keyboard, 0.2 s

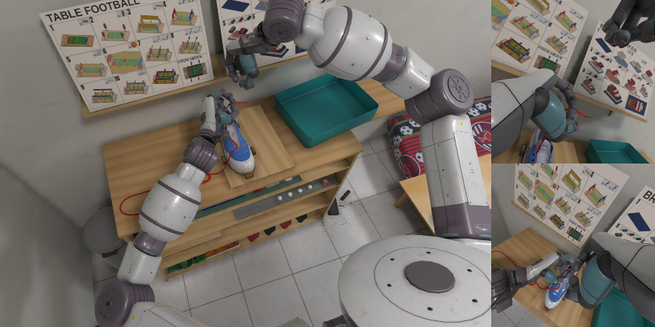R -16 611 665, -7 98 -21, -55 13 82, 3, tips 24 42 133, 27 75 135, 9 54 93. L -39 763 735, 65 38 66, 55 35 -75, 0, tips 25 -50 133, 32 -64 135, 9 -55 79. Base. Camera 1826, 0 84 54, 100 0 0

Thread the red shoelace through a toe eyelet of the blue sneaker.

L> a11 f12 s5 k6 q3 j8
